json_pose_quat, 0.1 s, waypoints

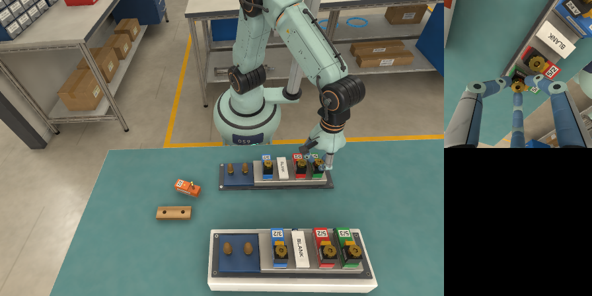R 369 208 112, 0 0 -100, -100 -7 0, 27, tips 0 -21 146, 19 11 147, -19 11 147. Base. Camera 857 -22 758, -65 -8 -76, -3 100 -8
{"arm": {"position": [0.369, 0.208, 0.112], "rotation": [0.001, -0.732, 0.681, -0.002], "gripper": 0.027, "thumb": [0.000, -0.021, 0.146], "index": [0.019, 0.011, 0.147], "middle": [-0.019, 0.011, 0.147]}, "base": [0.000, 0.000, 0.000]}

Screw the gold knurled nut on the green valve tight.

{"arm": {"rotation": [0.001, -0.786, 0.618, 0.000], "gripper": 0.019, "thumb": [0.000, -0.018, 0.146], "index": [0.015, 0.009, 0.147], "middle": [-0.015, 0.008, 0.147]}}
